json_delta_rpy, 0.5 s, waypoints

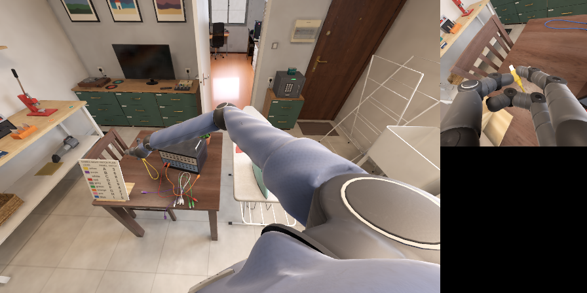R 1069 40 966, 78 19 -60, -11 -90 -42, 0, tips 0 -11 167, 15 13 175, -15 -25 119. Base. Camera 129 -49 1731, 61 -39 -69, -54 -84 0

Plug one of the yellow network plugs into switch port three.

{"arm": {"position": {"x": -104.8, "y": -22.2, "z": 25.4}, "rotation": {"roll": 0.7, "pitch": -1.2, "yaw": -16.7}, "thumb": {"thumb_x": 0.0, "thumb_y": 10.5, "thumb_z": -6.3}, "index": {"index_x": 0.0, "index_y": -12.6, "index_z": -4.6}, "middle": {"middle_x": 0.0, "middle_y": 0.0, "middle_z": -0.1}}, "base": {"forward": 0.0, "left": -0.2, "turn_left": 0.0}}
